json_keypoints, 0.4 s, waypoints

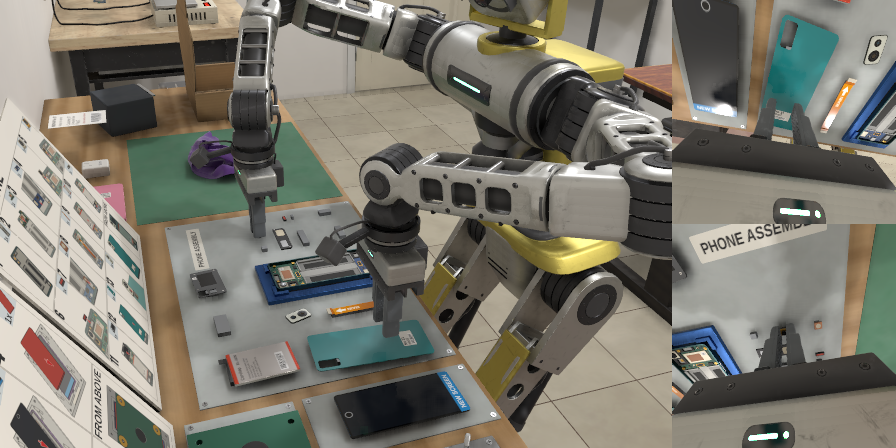R 428 -108 20, 0 0 -100, -7 -100 0, 8. L 359 233 49, 0 0 -100, -9 -100 0, 23. Base. Camera 694 853 596, -34 -80 -50, -92 39 0
{"right": {"points": [427.8, -108.5, 139.8, 428.7, -94.2, 19.8, 426.7, -122.5, 19.8]}, "left": {"points": [359.0, 232.9, 169.3, 356.8, 211.3, 49.4, 360.7, 254.1, 49.3]}, "base": [0.0, 0.0, 0.000]}

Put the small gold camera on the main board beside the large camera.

{"right": {"points": [426.8, -105.4, 156.9, 427.7, -91.2, 36.9, 425.7, -119.2, 36.8]}, "left": {"points": [359.0, 233.0, 169.6, 356.9, 211.3, 49.6, 360.7, 254.1, 49.5]}, "base": [0.1, -0.1, 0.000]}
